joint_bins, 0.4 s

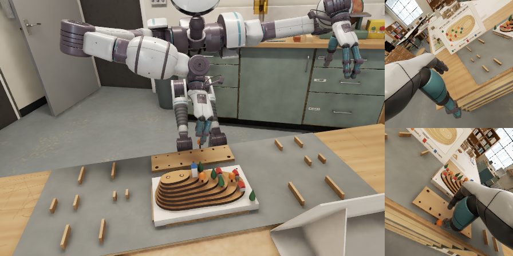R joints 146 38 -113 125 -123 80 -90, 683 -87 864, 2 -18 -98, 100 -1 2, 19, tips 22 31 153, 23 86 155, 9 55 93. L joints 77 93 -18 122 84 -76 32, 604 474 1041, 0 0 -100, -100 0 0, 119, tips 21 14 152, 30 -130 154, 6 -130 154. Torso joints 281. Base. Camera 1500 -213 1393, -85 10 -51, 15 99 -6

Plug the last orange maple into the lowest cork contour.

128 133 127 138 125 130 130 40 128 128 128 128 128 128 128 128 128 128 128 128 128 128 128 128 255 128 128 128 128 128 128 128 128 128 128 128 128 128
